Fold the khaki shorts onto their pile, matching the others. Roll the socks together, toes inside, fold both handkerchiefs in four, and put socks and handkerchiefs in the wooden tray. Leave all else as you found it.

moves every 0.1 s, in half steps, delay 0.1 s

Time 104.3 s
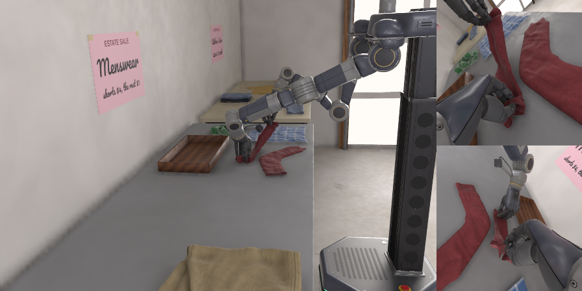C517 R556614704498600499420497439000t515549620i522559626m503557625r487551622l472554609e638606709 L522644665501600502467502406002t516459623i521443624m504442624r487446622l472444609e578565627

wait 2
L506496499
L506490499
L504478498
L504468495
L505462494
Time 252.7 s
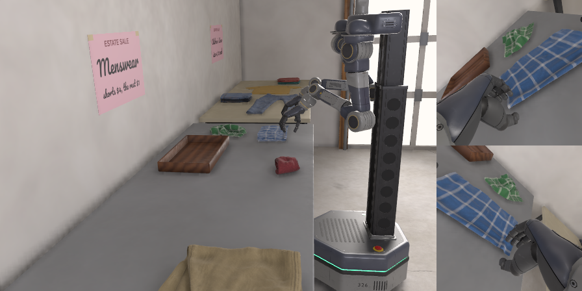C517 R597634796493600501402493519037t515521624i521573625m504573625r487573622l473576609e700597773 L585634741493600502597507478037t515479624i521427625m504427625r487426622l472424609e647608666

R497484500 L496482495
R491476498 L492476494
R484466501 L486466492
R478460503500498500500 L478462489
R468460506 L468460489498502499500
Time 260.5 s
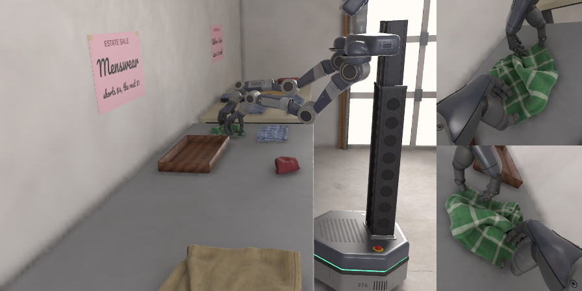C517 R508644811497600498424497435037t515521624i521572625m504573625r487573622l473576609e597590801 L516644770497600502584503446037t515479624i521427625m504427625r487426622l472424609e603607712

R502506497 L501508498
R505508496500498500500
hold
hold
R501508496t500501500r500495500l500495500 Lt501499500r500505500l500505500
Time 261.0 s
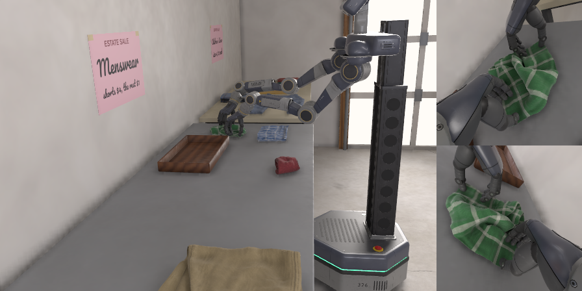C517 R508644811497600498424496435037t515521624i521572625m504573625r487573622l473576609e597589801 L516644770497600502584504446038t514480624i521427625m504427625r487426622l472424609e603607712

Rt501506500i500497500m500498500l500494500 L501506498t501494500i500503500m501501500r500506500l500506500
R501508496t501512498i500495499m500497499 L500506500t501490498i500505499m501502499
Rt501513498i500494499m500496499r500498500 L499506502t501491499
R502506494499500502500t501511498i500495499m500496499r500497500l500498500 L499506502t500502500i500499500m500499500
R500504493i500496500m500497500l500497500 L500504500500500503500t500501501i500500501m500500501r500501500l500501500
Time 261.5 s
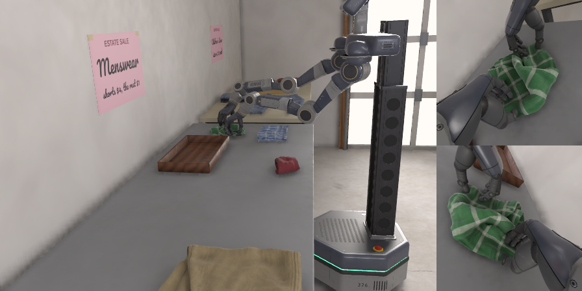C517 R507645811497600498424497435022t516532622i521567624m504569624r487568622l473570609e596587801 L515645770497600502584503446026t515471623i521432624m504429624r487432622l472430609e603606712

Rt500504499i500496500m500497500r500497500l500496500 L501504498t500502501m500502501
R502504494t500503500i500497500m500497500r500497500 L501506498t500500501i500504500m500504500r500501500l500501500
R502504494t500503499i500497499m500497500r500497500l500497500 L498506499m500505500
Ri500497499r500497500l500497500 Li500501500m499500500r500503500l500503500
R502502494497500500500t500503500i500497500m500498500r500497500 L500506500502502501500t500495499i500503499m500501499r500504500l500504500
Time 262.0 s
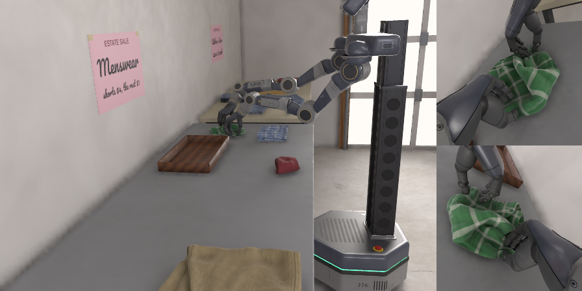C517 R507645810496600498424495435010t516538621i521562624m504564624r487563622l473565609e596588801 L514644771496600502584505446025t516473624i521434625m504432625r487434622l472431609e602606712

R502502494t500502500 L500506500t500490498i500505499m500502499
R501502496500500500500t500502500i500498500m500499500l500499500 Lt501489497i500506498
R501502496t500502500i500498500m500498501r500498500l500498500 L500504500t501492498i500504499m500502500
R502502494500500500500l500498500 L500502500500500503500i500503500m500502500r500501500l501501500
R502502494499500502500t500503500i500498500r500498500l500498500 L498502499t500498500
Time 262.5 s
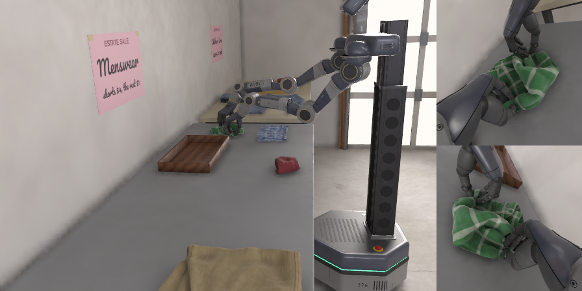C517 R506645810495600497424494435004t516541621i521558624m504561624r487560622l473562609e596587801 L514645771496600503584505446009t516461621i521440623m504435624r487437622l472435609e602606712

Ri500498500m500499500r500498500l500498500 L500500500502500501500t500498500i500502500m500502500r500502500l500502500
R502502494t500503499i500498500m500499500r500498500l500497500 L500500500502500501500t500498500i500502500m500502500r500502500l500503500
R502502494499500502500t500503499i500497500m500498500r500498500 L497500500t500498500r500502500
R502502494r500498500l500498500 L497500500502500501500t500498500i500502500m500502500r500502500l500502500
Rt500503499 Lt500498500m500502500r500502500l500502500
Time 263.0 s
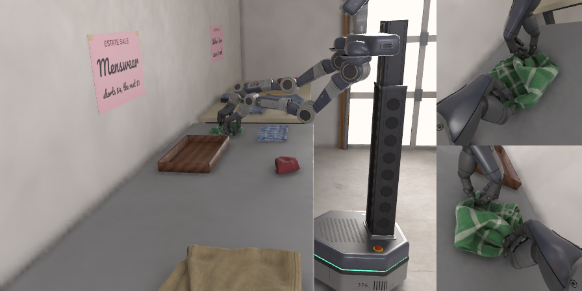C517 R505645809494600495424492435000t516542621i521556624m504559624r488557622l473558609e596587801 L513645772494600504584507446004t516459621i521443624m504438624r487440622l473439609e602606712

R502502494497500500500t500504499i500498499m500498500l500499500 L500502500500500503500t500498500i500502500r500502500
Rr500499500l500499500 Lt500497499m500502500r500502500l500502500
R502502494 L500502500i500503499r500502500
R502502494r500499500l500499500 L498502499t500497499m500502500r500502500l500502500
R502502494t500504499 L498502499
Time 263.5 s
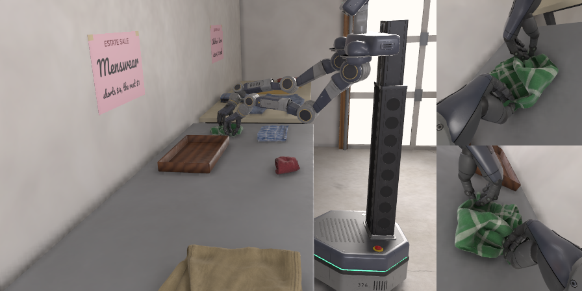C517 R505645809493600494424491436000t516542622i521556624m504557624r488555622l473557609e596586801 L512645772492600504584509446000t516457621i521444624m504440624r487443622l472441609e602606712

R502502494
Ri500497500 Li499503499
Rt500505499m500498500r500499500
Rl500499500
Rt500506498i499496499m500497500r500499500
Rr500498500l500498500
Rm500497499
Rt500507498i500495499
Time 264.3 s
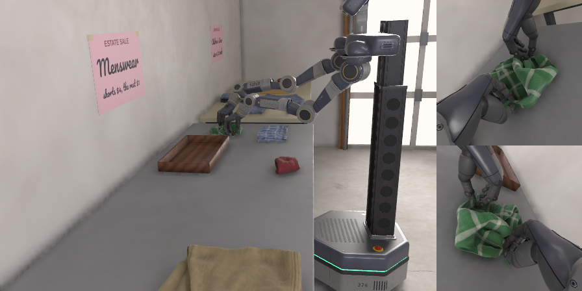C517 R504645808493600494424491436000t516542622i521555625m504557625r488552622l473554609e595586802 L512645772492600504584509446000t515457621i520444624m504441624r487444622l472442609e602606712

Ri500495498 L501500498
R505502496m501497499 L501498498
R505498496t500508497m501496499r500499500l500499500 L501496498t501497499
R508492496 L502488497
R508486496 L502482497
R507482498 L504480495r500501500
R506478499 L504480495
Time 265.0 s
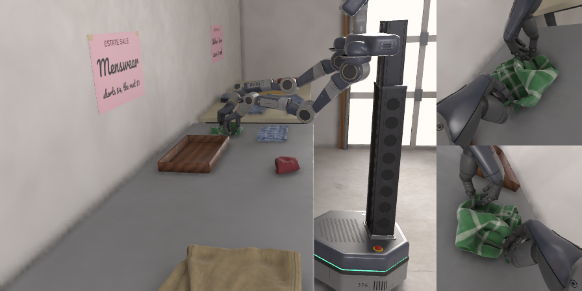C517 R505643808493600494424491436000t516543623i521556625m505554624r488551622l473553609e596588801 L512643772493600504584508446000t515457621i520444624m504441624r487444622l472442609e602606712

R508480499 L502480497
R507482498 L502482497
R506486499 L502486497
R503490500 L502490497
hold
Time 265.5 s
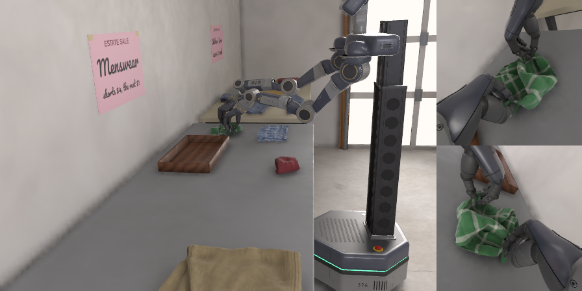C517 R505639809493600494424491436000t516543623i521556625m505554624r488551622l473553609e597589800 L512639771493600504584509446000t515457621i520444624m504441624r487445622l472442609e602605713

R504496498
hold
hold
R505496496 L502494497
R507490498502502501500 L502490497500498500500
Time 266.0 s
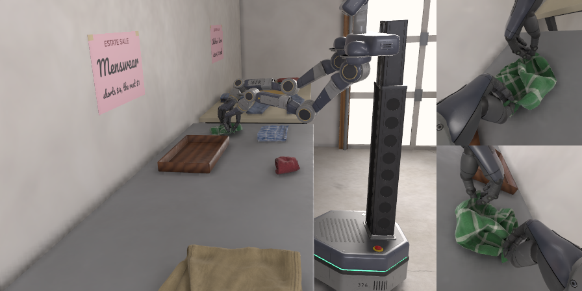C517 R506638809493600494424491436000t516543623i521556625m505554624r488551622l473553609e597589800 L512638771493600504584508446000t515457621i520444624m504441624r487445622l472442609e602605713

R507482498503506500500 L504482495
R510474497501510498500 L503476492500498500500
R512470497500510500500 L503470492501496498500
R514466498500512500500 L503466492501496498500
R514466498500514500500 L504466491500496500500
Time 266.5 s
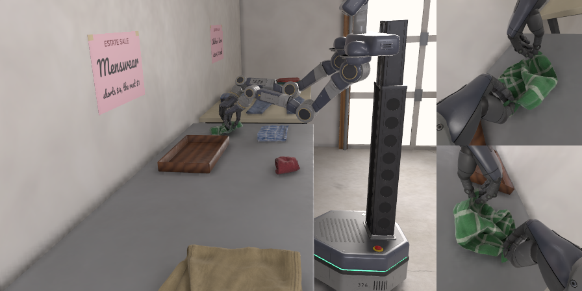C517 R507633809493600495420492440000t516543623i521556625m505554624r488551622l473553609e599594797 L513633770493600504585508448000t515457621i520444624m504441624r487445622l472442609e602605713

R514466498501512498500 L504466491500496500500
R514466498501512498500 L504466491498496499500
R514466498500512500500 L504466491498496499500
R514466498500512500500 L504466491500496500500
R514466498501512498500 L504466491500496500500
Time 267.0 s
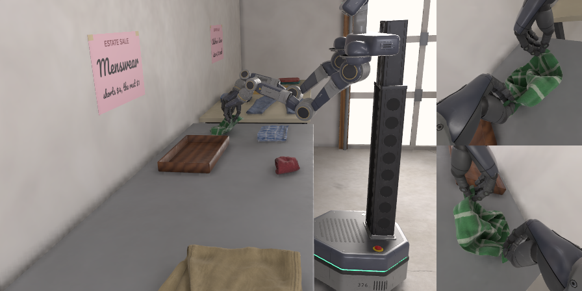C517 R511624809493600497413492451000t516543622i521556625m505554624r488551622l473553609e601599794 L514624768494600503587507451000t515457621i520444624m504441624r487445622l472442609e601603714

R514468498501512498500 L506466489500496500500
R514466498498512499500 L506466489500496500500
R514466498500512500500 L506466489498496499500
R516466499501512498500 L506466489498496499500
R517466497501512498500 L506466489500494500500
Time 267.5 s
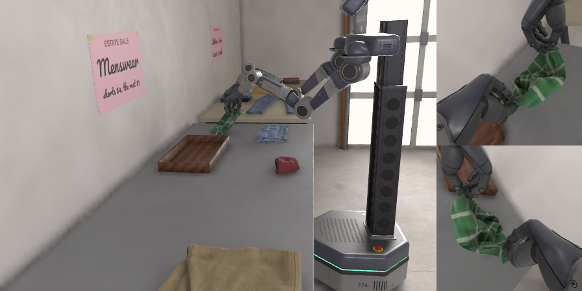C517 R514615809493600497408493461000t516543622i521556625m505554624r488551622l473553609e602600793 L515615766494600503589507455000t515457621i520444624m504441624r487445622l472442609e600601716

R514466498500512500500 L507466490501494498500
R515468496500512500500 L507466490501496498500
R517466497501512498500 L507466488500496500500
R517466497501512498500 L507468488500496500500
R517466497500512500500 L508468489498496499500
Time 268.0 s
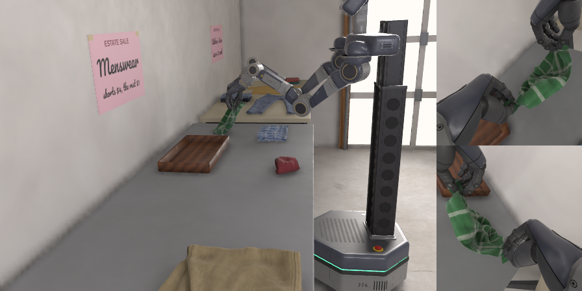C517 R518606809494600499404494473000t516543622i521556625m505554624r488551622l473553609e602600791 L516606764494600503591506459000t515457621i520444624m504441624r487445622l472442609e598598717

R517468497498512499500 L508466489498494499500
R516468499500512500500 L508466489
R517466497500512500500 L508468486500496500500
R517466497501512498500 L508468486500494500500
R515466496501512498500 L507466488
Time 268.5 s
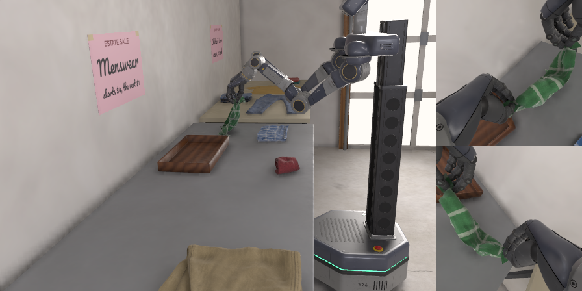C517 R523597809494600499401494484000t516543622i521556625m505554624r488551622l473553609e601599790 L518597761495600502593506463000t515457621i520444624m504441624r487445622l472442609e597595718

R516468495501512498500 L507468488500496500500e497484510
R517468497500512500500 L508468486500494500500
R517468497500510500500 L511468486500494500500
R518468496500510500500 L509468484500494500500
R518466496500512500500 L506468485500494500500
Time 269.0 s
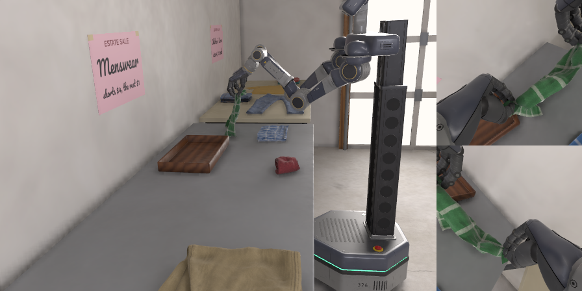C517 R527589809495600500400495496000t516543622i521556625m505554624r488551622l473553609e599597790 L519588757495600502595506468000t515457621i520444624m504441624r487445622l472442609e596592720

R518466496500512500500 L507468483500494500500
R515468496500510500500 L507470483500494500500
R515472496500510500500 L509472484500496500500
R515476496501508498500 L508476486498496499500
R510482497501506498500 L506484489
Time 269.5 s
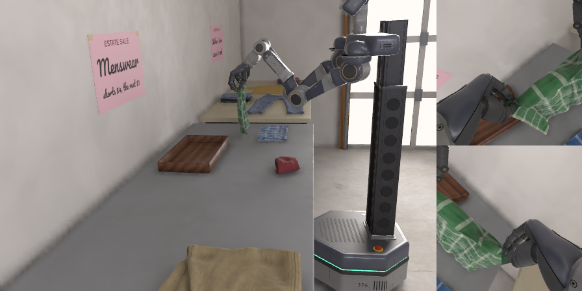C517 R531580808494600500400494506000t516543622i521556625m505554624r488551622l473553609e597594789 L521580753495600502596506473000t515457621i520444624m504441624r487445622l472442609e594588721

R507488498500504500500 L503490492500498500500
R504494498
hold
hold
hold
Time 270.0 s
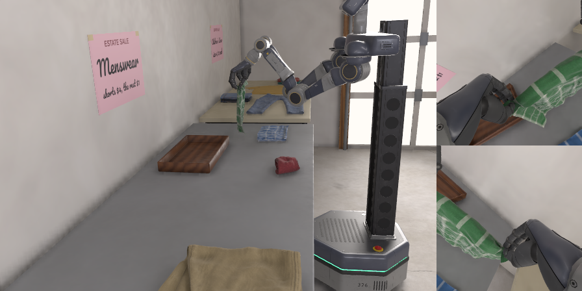C517 R532578808495600501401495510000t516543622i521556625m505554624r488551622l473553609e596593789 L521578752495600501597505475000t515457621i520444624m504441624r487445622l472442609e593587722

hold
hold
hold
hold
hold
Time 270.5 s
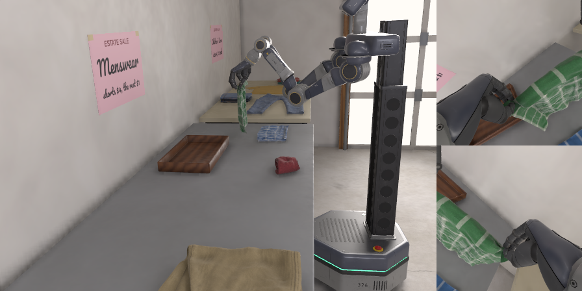C517 R532578808495600501401495510000t516543622i521556625m505554624r488551622l473553609e596593789 L521578752495600501597505475000t515457621i520444624m504441624r487445622l472442609e593587722

hold
hold
hold
hold
hold
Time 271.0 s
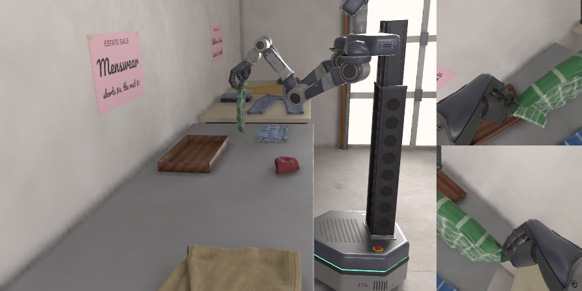C517 R532578808495600501401495510000t516543622i521556625m505554624r488551622l473553609e596593789 L521578752495600501597505475000t515457621i520444624m504441624r487445622l472442609e593587722

hold
hold
hold
hold
hold
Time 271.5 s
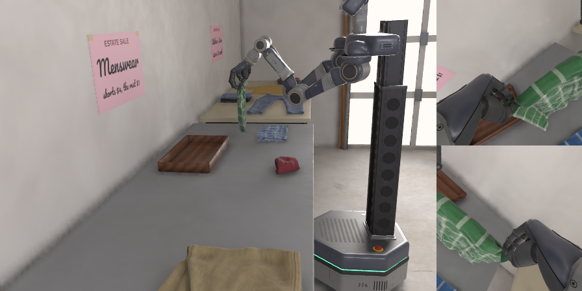C517 R532578808495600501401495510000t516543622i521556625m505554624r488551622l473553609e596593789 L521578752495600501597505475000t515457621i520444624m504441624r487445622l472442609e593587722

hold
hold
hold
hold
hold
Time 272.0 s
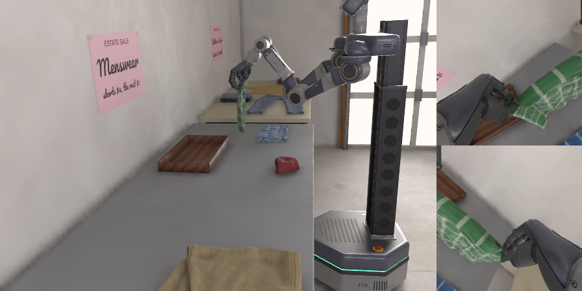C517 R532578808495600501401495510000t516543622i521556625m505554624r488551622l473553609e596593789 L521578752495600501597505475000t515457621i520444624m504441624r487445622l472442609e593587722

hold
Le489502487
Le473504465
L502498497e464504451
Le462500447
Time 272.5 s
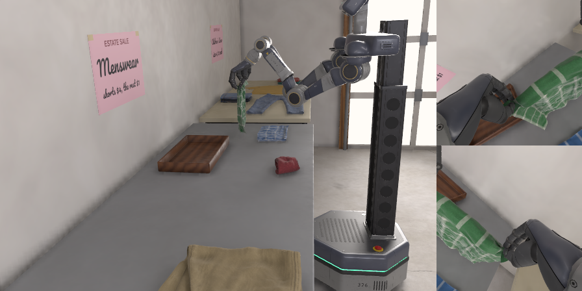C517 R532578808495600501401495510000t516543622i521556625m505554624r488551622l473553609e596593789 L522578752495600501597505475000t515457621i520444624m504441624r487445622l472442609e589588715

Le462496447
Le464490448
Le466486448
Le468482446
Le469478447
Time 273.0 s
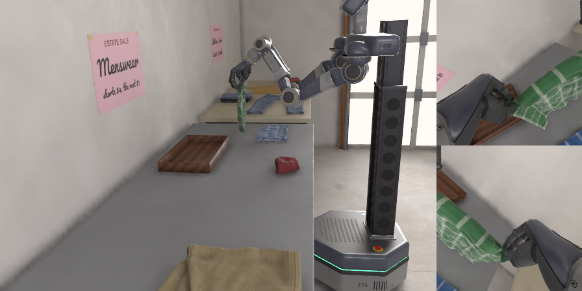C517 R532578808495600501401495510000t516543622i521556625m505554624r488551622l473553609e596593789 L522578752495600500597505475000t515457621i520444624m504441624r487445622l472442609e581586704

Le472474450
Le474470451
Le475466449
Le477460451
Le480456453
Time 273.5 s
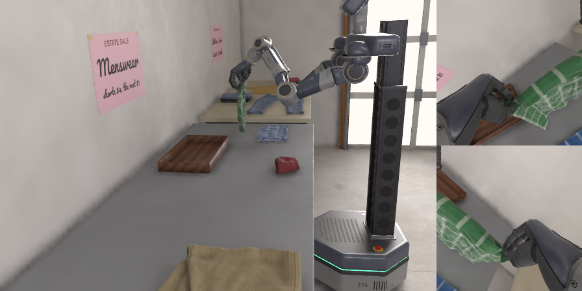C517 R532578808495600501401495510000t516543622i521556625m505554624r488551622l473553609e596593789 L522578752495600501597505475000t515457621i520444624m504441624r487445622l472442609e573578689

Le483452455
Le486448455
R502498497 L502498497e490454463
R502498491 L502498491e495474476
R499496482 L500496483e500498480
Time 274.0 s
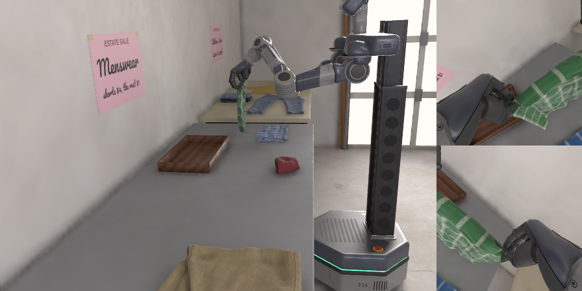C517 R532578807495600501401495510000t516543622i521556625m505554624r488551622l473553609e596593789 L522578752495600501597505475000t515457621i520444624m504441624r487445622l472442609e568564676

R498496469500500503500 L497496468502500501500e501506471
R496496455 L495496456
R496496445500500503500 L498496446502500501500
R497494440 L497496440500500503500
R500494440500500503500 L498496439500500503500
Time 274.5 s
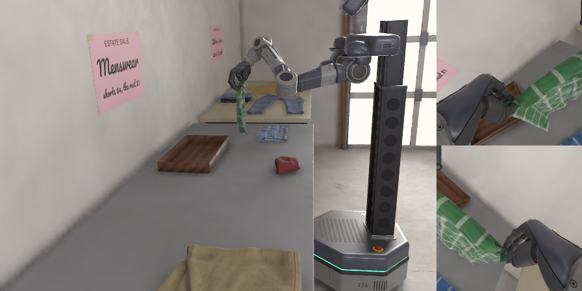C517 R531577798493600501401493510000t516543622i521556625m505554624r488551622l473553609e596594785 L520577743494600502597506475000t515457621i520444624m504441624r487445622l472442609e569566668

R501496441 L500496440500500503500
R501496441500500503500 L501494441500500503500
R504496441 L503494442500500503500e514508451
R504496441500500503500 L504496441
R504498441500500503500 L505498439500500503500
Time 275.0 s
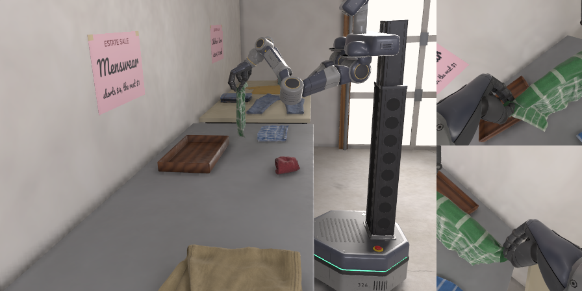C517 R530576781491600501401491510000t516543622i521556625m505554624r488551622l473553609e596595777 L520576726491600503596509475000t515457621i520444624m504441624r487445622l472442609e572570655

R507498440500500503500 L507498440
R508498442500500503500 L507498443500500503500
R508498442499500504500 L507498443
R510498443499500504500 L508498442500500503500
R512498444499500504500 L511498441499500504500e528516459
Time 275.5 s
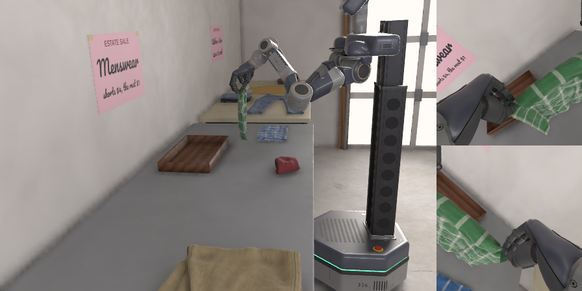C517 R531576765488599502401488510000t516543622i521556625m505554624r488551622l473553609e598596769 L521576709489599503596512475000t515457621i520444624m504441624r487445622l472442609e578574643

R513498442499500504500 L513498442501500506500e532514457
R514500443501498506500 L516498445502500504500e534516458
R519500444501500506500 L519498444502500504500
R522500447499500504500 L520498445501500506500
R524498448501500506500 L522498447501500506500
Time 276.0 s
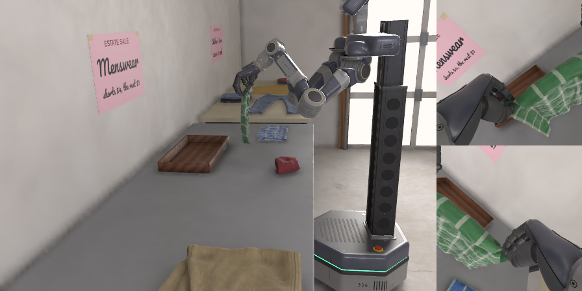C517 R534576748483599502402483510000t516543622i521556625m505554624r488551622l473553609e601598762 L524576692484599505595517475000t515457621i520444624m504441624r487445622l472442609e587579631

R526498447501500506500 L526498447501500506500
R530500450499500504500 L531500448
R533500452499500504500 L534500451499500504500
R539500454501500506500 L536498455501500506500
R544500458501500508500 L542500459502500507500e551526478
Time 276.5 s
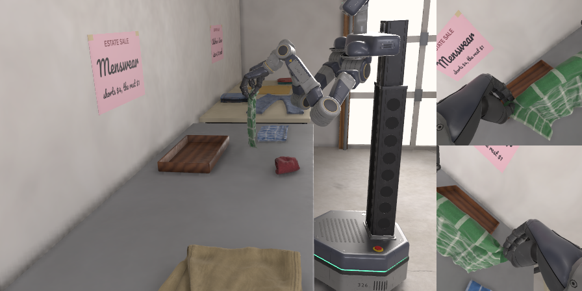C517 R541576733478598502403478510000t516543622i521556625m505554624r488551622l473553609e604599756 L531576677479598505594522475000t515457621i520444624m504441624r487445622l472442609e599586623

R549500464501500508500 L549500464501500508500
R553504469500500507500 L553504469501500508500
R552506474500500507500 L552506474502500507500
R549508481500500507500 L549506481502500507500
R541506488501500506500 L542504486
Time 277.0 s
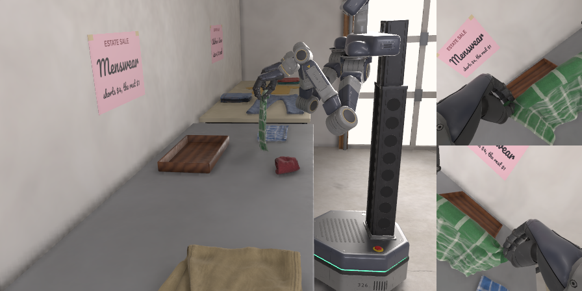C517 R554577723471596503405471509000t516543622i521556625m505554624r488551622l473553609e610604752 L543577667471596508592530476000t515457621i520444624m504441624r487445622l472442609e614596619

R529504491502500504500e519512487 L529502491500500503500
R518500496e518508486 L515502496
L508500499
hold
hold
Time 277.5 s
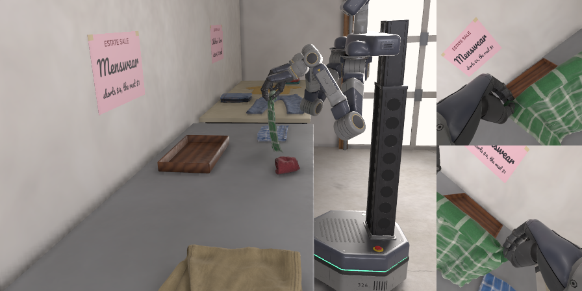C517 R561578720468595504406467509000t516543622i521556625m505554624r488551622l473553609e614607749 L550578664469595508592532476000t515457621i520444624m504441624r487445622l472442609e620601620

hold
hold
hold
R502500504 L502498504
hold
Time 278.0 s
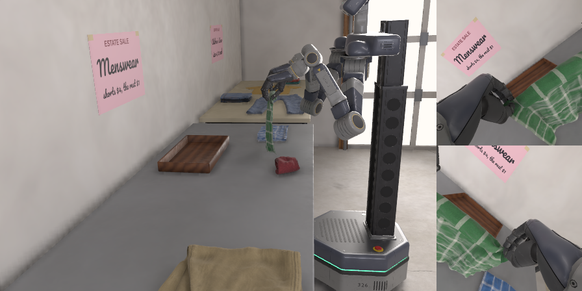C517 R561578720468595504406468509000t516543622i521556625m505554624r488551622l473553609e614607749 L550578664469595508592532476000t515457621i520444624m504441624r487445622l472442609e620600620

L502498504
R503498502
hold
hold
hold
